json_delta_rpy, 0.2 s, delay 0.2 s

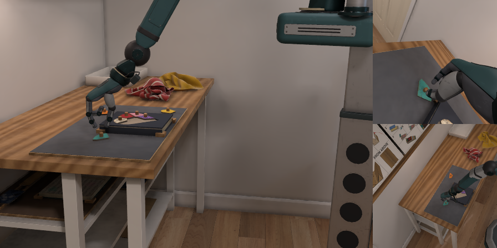R 610 361 855, 0 0 -100, 85 53 0, 9, tips 15 30 124, 15 64 125, 6 44 74. Camera -166 1413 1207, 41 -87 -26, -90 -43 1

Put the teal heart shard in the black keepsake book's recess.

{"arm": {"position": {"x": -0.7, "y": -0.4, "z": -8.9}}}
